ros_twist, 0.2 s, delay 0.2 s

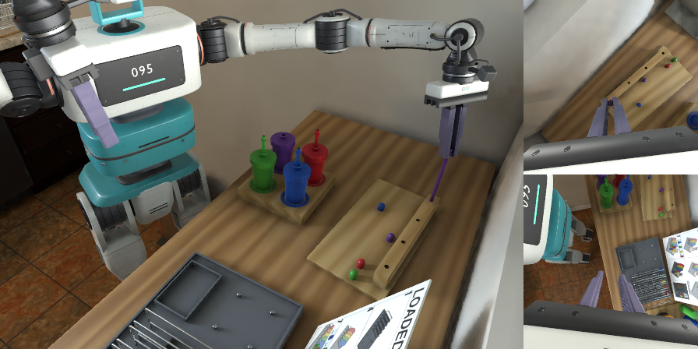R 359 -156 1228, 0 18 -98, 100 -1 0, 36. L 613 524 1052, 23 -8 -97, -30 -95 1, 12. Base. Camera 956 -281 1578, -63 47 -62, 60 80 1

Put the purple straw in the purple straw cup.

right_twist: {linear: {x: 0.000, y: 0.000, z: 0.000}, angular: {x: 0.00, y: 0.00, z: 0.00}}
right_gripper: {position: 0.036}
left_twist: {linear: {x: -0.003, y: 0.002, z: 0.025}, angular: {x: 0.00, y: 0.00, z: 0.00}}
left_gripper: {position: 0.000}
cmd_vel: {linear: {x: 0.000, y: 0.000}, angular: {z: 0.00}}
